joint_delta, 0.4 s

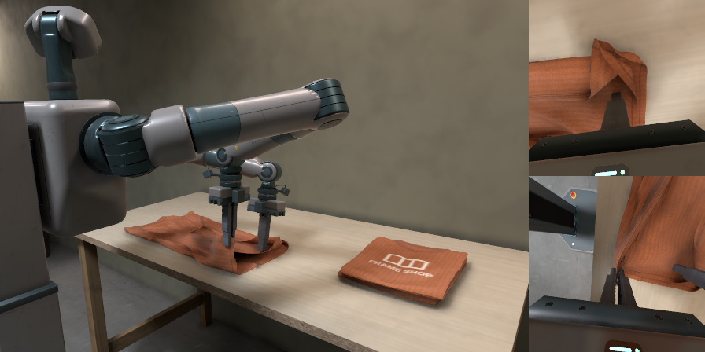R joints 104 38 -121 134 -91 66 3, 403 -172 98, -10 0 -99, 99 -1 -10, 6. L joints 81 -9 -102 60 99 -80 -113, 578 -154 16, -20 0 -98, -1 -100 0, 0. Torso joints 708. Base. Camera -356 -938 503, 76 62 -19, 63 -78 -3

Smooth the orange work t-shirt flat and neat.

R507507498503535498482501 L497499499498499501498501 B500500500
